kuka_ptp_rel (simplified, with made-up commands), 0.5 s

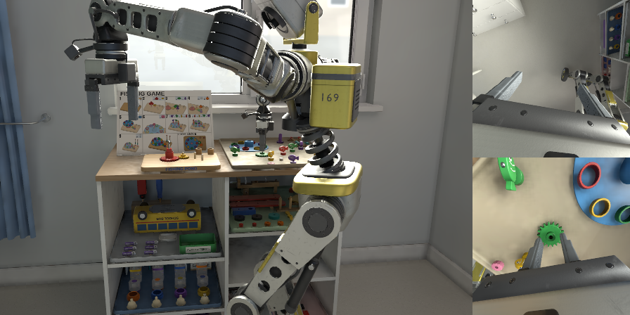R joints 96 96 -120 105 -97 66 -1, 300 -490 802, 0 0 -100, 19 -98 0, 34. L joints 30 106 -16 108 108 -100 13, 309 466 1061, 0 0 -100, 0 -100 0, 110. Torso joints 385. Base. Camera -246 1175 1197, 36 -90 -24, -93 -37 1

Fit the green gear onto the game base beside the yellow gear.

R: PTP_REL {A1 -0.06, A2 -0.24, A3 0.00, A4 0.09, A5 -0.03, A6 -0.05, A7 0.33}
